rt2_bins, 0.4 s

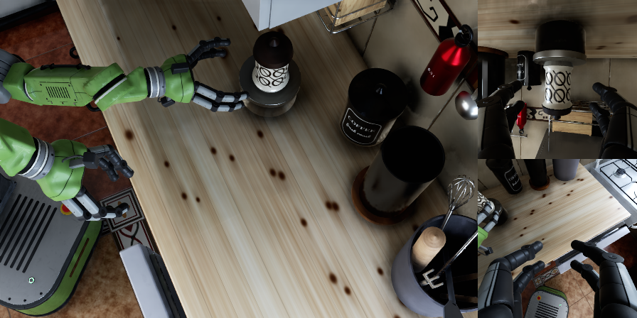R 569 19 266, 57 17 -81, 29 -96 0, 43, tips 18 -30 146, 18 29 146, -18 29 146, -18 -29 146. L 643 362 142, 76 58 -29, -61 79 0, 111, tips 18 63 146, 18 -64 147, -18 -64 147, -18 64 147. Camera 871 -202 1213, -13 34 -93, 94 35 0

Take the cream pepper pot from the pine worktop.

0 128 128 128 128 128 128 167 128 128 128 128 128 128 128 128 128 128 128 128 165 158 124 128 128 129 49 128 126 128 128 132 128 128 132 128 128 123 128
